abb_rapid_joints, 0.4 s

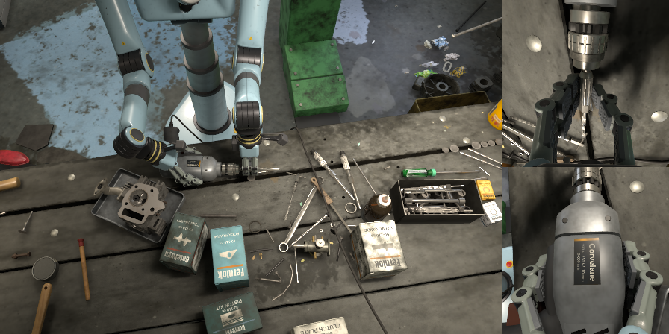R joints 37 -12 71 32 -97 107, 564 18 22, 2 68 -73, 100 -6 -4, 80. L joints 37 -9 85 -9 -109 -93, 580 179 34, 17 1 -99, -98 6 -17, 16. Torso joints 396. Camera 1063 174 1019, -45 0 -90, 5 100 -2
T_ROB_R: MoveAbsJ [37.4,-12.5,70.7,32.4,-97.3,107.3], vmax, fine, tool0;
T_ROB_R: g_MoveTo 80.5;
T_ROB_L: MoveAbsJ [37.1,-9.3,85.5,-9.4,-109.3,-92.6], vmax, fine, tool0;
T_ROB_L: g_MoveTo 15.6;
Set_torso [395.7];

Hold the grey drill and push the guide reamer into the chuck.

T_ROB_R: MoveAbsJ [37.4,-12.8,70.6,32.0,-97.1,107.3], vmax, fine, tool0;
T_ROB_R: g_MoveTo 71.0;
T_ROB_L: MoveAbsJ [37.0,-11.0,85.4,-10.2,-109.2,-92.4], vmax, fine, tool0;
T_ROB_L: g_MoveTo 0.0;
